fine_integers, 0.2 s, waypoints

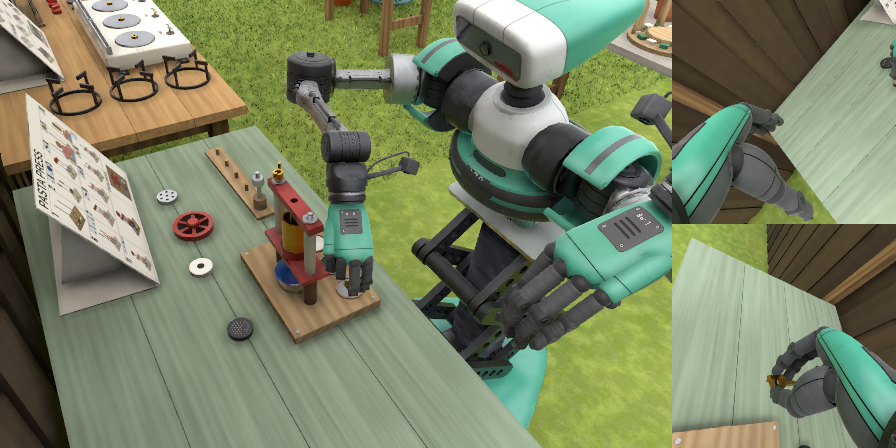R 489 89 943, 0 0 -100, 44 90 0, 10, tips 15 34 124, 24 58 125, 6 59 125, -10 41 57, -22 41 51. L 459 398 1185, 0 0 -100, -95 30 0, 96, tips 15 12 123, 21 -106 124, 4 -106 125, -13 -107 122, -28 -104 102. Base. Camera 836 561 1592, -40 -63 -67, -86 51 3
48915,8853,94311,-7066,-30568,17,1039,1505,3360,12421,2380,5848,12548,574,5950,12536,-1021,4146,5683,-2163,4120,5134,45862,39788,118502,18547,-25331,29,9600,1507,1202,12308,2108,-10567,12423,399,-10620,12530,-1253,-10690,12154,-2813,-10438,10222,0,0,0

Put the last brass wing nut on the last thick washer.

49432,6578,99425,-5063,-30958,18,0,1694,4884,11947,2224,5015,12267,564,5207,12212,-1003,4135,5690,-2125,4124,5119,45880,39779,118519,18551,-25332,28,9600,1506,1202,12308,2108,-10567,12423,399,-10621,12530,-1253,-10690,12154,-2813,-10438,10222,-10,-9,-1
